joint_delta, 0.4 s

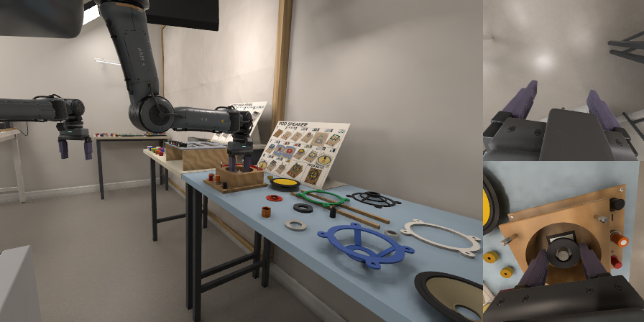R joints 6 4 44 87 -12 -95 -65, 366 -534 852, 0 0 -100, -54 84 0, 57. L joints 0 1 -11 99 4 -99 7, 428 180 874, 0 0 -100, 0 -100 0, 94. Torso joints 553. Camera -510 -545 1055, 98 0 -18, 1 -100 4

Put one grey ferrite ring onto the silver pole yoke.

R499503498484501515502490
